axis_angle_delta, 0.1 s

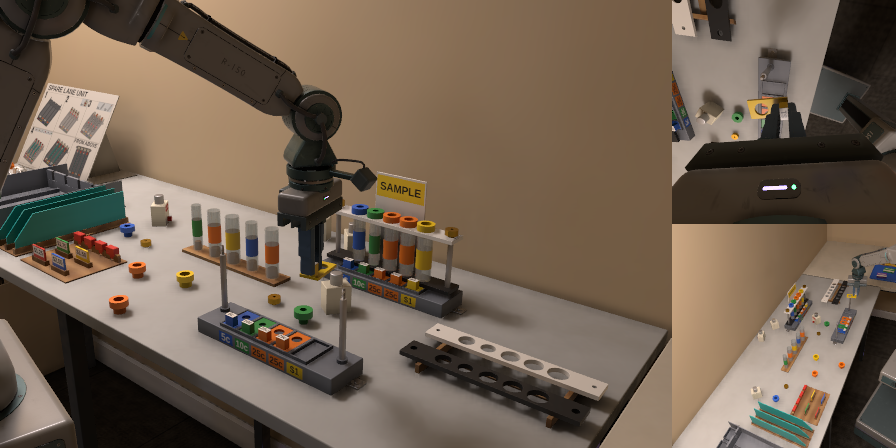R 521 -147 202, 1 0 -100, -91 -42 -1, 11. Base. Camera -10 -868 582, 59 74 -33, 78 -62 2

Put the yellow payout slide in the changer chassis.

position: -0.1 2.0 -5.3; rotation: -0.01 0.00 -1.00 9.7; gripper: 0.6
